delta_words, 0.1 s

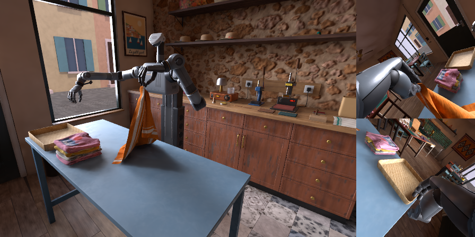R -850 338 1528, 0 100 -2, -31 -2 -95, 35, tips 17 21 123, 26 72 125, 6 73 124, -15 73 121. L -184 120 1013, -44 89 -12, 85 46 24, 2, tips 15 -36 123, 24 -52 125, 6 -57 125, -13 -48 122. Base. Camera 562, 1 30 95, 100 -2 0

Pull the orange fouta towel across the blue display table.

R right 0 open 1t500500500i500500500m500500500r500500500 L right 27 up 4 near 39 ccw 4 close 2t506467484i498523489m500513493r500500499 B500500500
